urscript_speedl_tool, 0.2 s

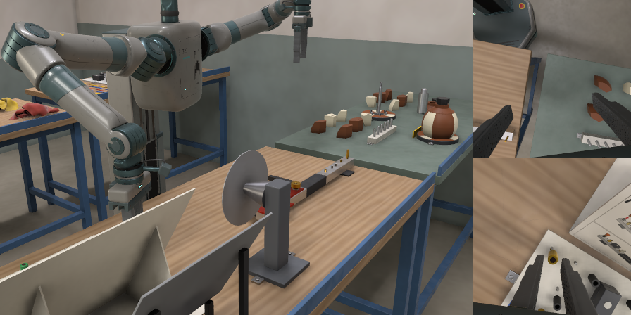R -246 582 1023, 0 100 0, -23 0 -97, 28. L 257 278 2000, 0 100 0, 31 0 95, 128. Base. Camera 648, 0 33 94, 100 1 0

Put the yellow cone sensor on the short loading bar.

speedl(in_tool([0.004, 0.005, 0.070, 0.00, 0.00, -0.04]), a=5) # right
rq_move(199) # right
speedl(in_tool([0.000, 0.000, 0.000, 0.00, 0.00, 0.00]), a=5) # left
rq_move(0) # left
set_base([0.000, 0.000, 0.00])
